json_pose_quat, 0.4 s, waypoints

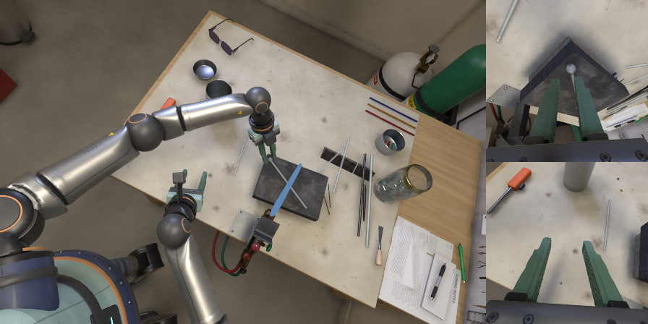R 393 281 908, 37 65 -66, 90 -43 8, 44. L 634 281 868, 21 -40 -89, 97 18 15, 20. Camera 340 54 1644, 25 28 -93, 93 -34 15
{"right": {"position": [0.393, 0.281, 0.908], "rotation": [0.187, -0.761, -0.502, -0.366], "gripper": 0.044}, "left": {"position": [0.634, 0.281, 0.868], "rotation": [0.219, 0.635, 0.736, -0.087], "gripper": 0.020}}

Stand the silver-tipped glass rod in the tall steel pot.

{"left": {"position": [0.592, 0.317, 0.865], "rotation": [0.144, 0.739, 0.656, -0.059], "gripper": 0.027}}
